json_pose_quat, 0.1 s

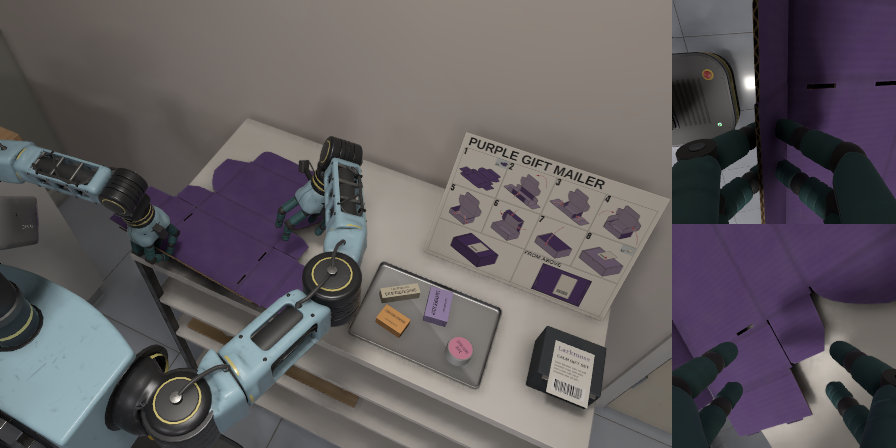R 559 -142 103, -25 30 -92, 76 -53 -38, 70, tips 19 -43 131, 19 43 131, -19 43 131, -19 -43 132. L 386 107 77, 14 -1 -99, 99 -8 14, 0, tips 19 -1 128, 19 -13 129, -19 -13 129, -19 -1 127. Base. Camera -44 -490 1029, 56 24 -80, 44 -90 3
{"right": {"position": [0.559, -0.142, 0.103], "rotation": [0.193, -0.873, -0.446, 0.045], "gripper": 0.070, "thumb": [0.019, -0.043, 0.131], "index": [0.019, 0.043, 0.131], "middle": [-0.019, 0.043, 0.131], "ring": [-0.019, -0.043, 0.132]}, "left": {"position": [0.386, 0.107, 0.077], "rotation": [0.053, 0.733, 0.676, 0.048], "gripper": 0.000, "thumb": [0.019, -0.001, 0.128], "index": [0.019, -0.013, 0.129], "middle": [-0.019, -0.013, 0.129], "ring": [-0.019, -0.001, 0.127]}, "base": [0.000, 0.000, 0.000]}

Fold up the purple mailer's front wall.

{"right": {"position": [0.563, -0.160, 0.111], "rotation": [0.253, -0.894, -0.365, 0.057], "ring": [-0.019, -0.043, 0.131]}, "left": {"position": [0.367, 0.103, 0.099], "rotation": [0.034, 0.724, 0.688, 0.028], "thumb": [0.019, -0.021, 0.113], "index": [0.019, 0.021, 0.106], "middle": [-0.019, 0.019, 0.108], "ring": [-0.019, -0.027, 0.106]}}
